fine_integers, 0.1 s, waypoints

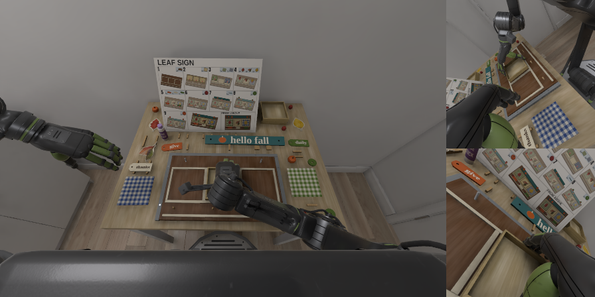R 329 0 843, 1 -5 -100, 100 -2 1, 96, tips 15 -21 118, 21 111 121, 4 110 124, -12 110 120, -28 102 103. L 317 362 990, 0 0 -100, 1 100 0, 96, tips 15 12 123, 21 -106 124, 4 -106 125, -13 -107 122, -28 -104 102. Base. Head 0 56. Camera 92 3 1408, 56 0 -83, 0 -100 0
32946,38,84332,22091,21743,-483,9600,1534,-2061,11843,2132,11137,12141,428,10998,12371,-1223,11009,11977,-2800,10219,10322,31677,36165,98984,187,31403,-19,9600,1506,1197,12309,2110,-10566,12423,398,-10619,12530,-1254,-10691,12154,-2814,-10437,10222,0,0,0,-1,9759

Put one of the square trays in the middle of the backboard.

33317,300,84043,22241,21989,1230,9600,1357,-1350,12042,2091,10129,12507,387,10342,12508,-1272,10641,12088,-2799,10218,10322,31611,36183,99000,190,31375,-90,9600,1504,1196,12310,2112,-10563,12425,397,-10617,12531,-1257,-10692,12153,-2816,-10436,10223,-71,7,2,158,9804
